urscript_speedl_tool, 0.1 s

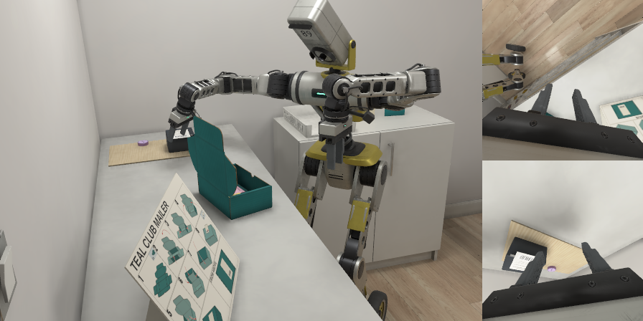R -290 603 1846, -36 90 26, -52 5 -86, 72. L 234 497 1221, 0 100 0, -57 0 -82, 40. Base. Camera 1534, -2 37 93, 100 5 0

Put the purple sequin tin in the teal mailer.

speedl(in_tool([-0.245, -0.077, 0.137, 0.21, -0.18, 0.59]), a=5) # right
rq_move(89) # right
speedl(in_tool([0.000, 0.000, 0.000, 0.00, 0.00, 0.00]), a=5) # left
rq_move(163) # left
set_base([0.000, 0.000, 0.00])
